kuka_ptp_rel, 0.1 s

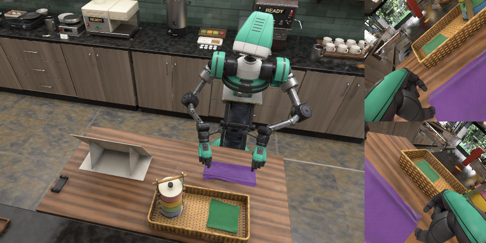R joints 43 31 -33 85 39 -64 11, 616 -179 894, 4 5 -100, 96 29 5, 23, tips 15 20 125, 15 74 125, 7 43 74, -10 41 66, -22 39 59. L joints 58 32 -63 92 29 -66 52, 598 84 902, 9 -4 -100, -99 9 -9, 22, tips 15 -21 125, 15 -73 126, 6 -43 74, -10 -40 66, -21 -39 59. Torso joints 291. Base. Camera 1593 -157 2103, -73 -13 -67, -19 98 1

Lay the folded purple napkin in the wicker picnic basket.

R: PTP_REL {A1 0.71, A2 -0.49, A3 0.28, A4 -2.60, A5 5.03, A6 -0.41, A7 -5.42}
R: GRIP(27.3)
L: PTP_REL {A1 -1.57, A2 -2.00, A3 0.08, A4 1.14, A5 -3.49, A6 -3.09, A7 6.19}
L: GRIP(27.7)
